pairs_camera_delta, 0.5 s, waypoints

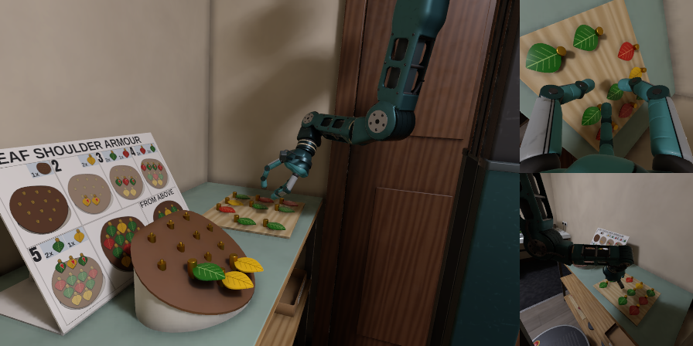R 40 53 973, -62 73 29, -19 -50 85, 42, tips 0 -29 152, 25 15 153, -26 15 152. Base. Camera 356, 5 -97 -22

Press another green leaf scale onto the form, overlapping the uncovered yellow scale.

position x=+18 y=+22 z=+65 rotation rx=+0.3 ry=-0.6 rz=-0.7 thumb thumb_x=+0 thumb_y=+0 thumb_z=+1 index index_x=-1 index_y=+0 index_z=+0 middle middle_x=+0 middle_y=+0 middle_z=+0 | base forward=+0 left=+0 turn_left=+0.0
